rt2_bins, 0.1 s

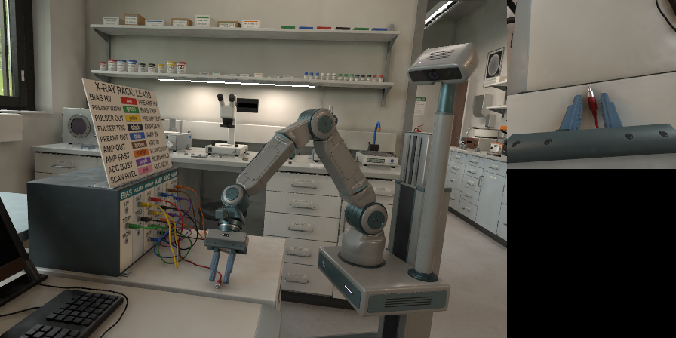R 598 230 22, 24 55 -80, 91 -40 -1, 27. Base. Camera 711 1079 439, -21 -97 -15, -98 21 6

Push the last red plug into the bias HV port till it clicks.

0 128 128 127 128 128 128 255 128 128 128
